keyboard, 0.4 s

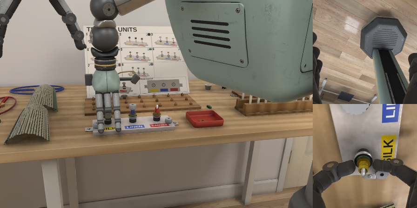R -138 321 770, 0 100 -1, 23 -1 -97, 22, tips 0 -22 129, 23 91 139, 0 18 130, -23 91 139. L -209 74 514, 0 100 0, 81 0 59, 126, tips 0 76 145, 23 -74 147, 0 -74 147, -23 -74 147. Base. Camera 356, 1 34 94, 100 -2 0

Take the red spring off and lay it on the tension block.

R> r2 z7 thumb 0 1 0 index 0 7 -6 ring 0 7 -6
